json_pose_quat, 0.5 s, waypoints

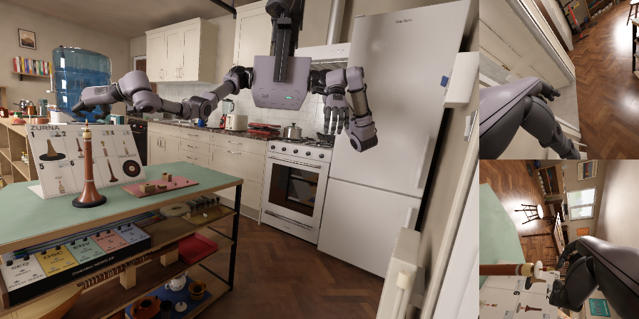R 634 -607 317, -32 -65 -69, 79 -59 18, 11, tips 16 28 108, 22 64 109, 5 43 74, -11 40 66, -27 38 60. L 403 224 341, 0 0 -100, -100 0 0, 96, tips 15 12 123, 26 -105 124, 5 -106 125, -16 -106 122, -40 -102 103. Base. Camera 1332 107 377, -96 -21 -20, -23 97 8
{"right": {"position": [0.634, -0.607, 0.317], "rotation": [0.249, 0.835, 0.381, -0.308], "gripper": 0.011, "thumb": [0.016, 0.028, 0.108], "index": [0.022, 0.064, 0.109], "middle": [0.005, 0.043, 0.074], "ring": [-0.011, 0.040, 0.066], "little": [-0.027, 0.038, 0.060]}, "left": {"position": [0.403, 0.224, 0.341], "rotation": [0.000, 0.706, -0.708, 0.002], "gripper": 0.096, "thumb": [0.015, 0.012, 0.123], "index": [0.026, -0.105, 0.124], "middle": [0.005, -0.106, 0.125], "ring": [-0.016, -0.106, 0.122], "little": [-0.040, -0.102, 0.103]}, "base": [0.000, 0.000, 0.000]}

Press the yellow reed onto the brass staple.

{"right": {"position": [0.617, -0.603, 0.317], "rotation": [0.218, 0.789, 0.473, -0.327], "gripper": 0.010, "index": [0.023, 0.064, 0.109]}}
